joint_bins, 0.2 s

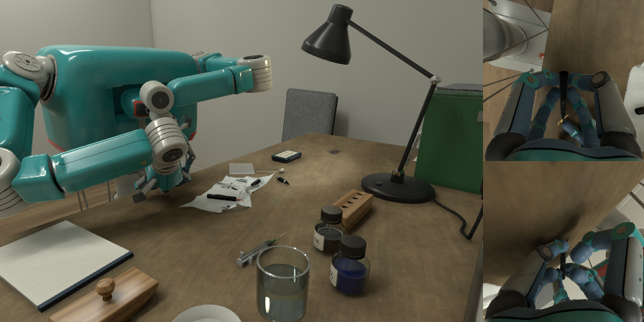R joints 53 36 -49 104 103 -97 -80, 311 -92 11, -59 31 -74, -66 34 67, 6, tips 0 0 123, 19 0 91, 0 20 91, -19 0 91. L joints 96 11 -82 103 -87 95 171, 284 -15 31, -3 26 -96, 52 83 21, 15, tips 0 14 122, 14 0 122, 0 -14 122, -14 0 122. Torso joints 309. Camera 930 -500 315, -63 72 -31, 75 66 -1

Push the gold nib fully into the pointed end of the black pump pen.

128 128 128 129 128 128 129 13 128 128 128 128 128 128 128 128 128 128 128 128 128 128 128 128 128 128 128 0 128 128 128 128 128 128 128 128 128 128 128 128 128
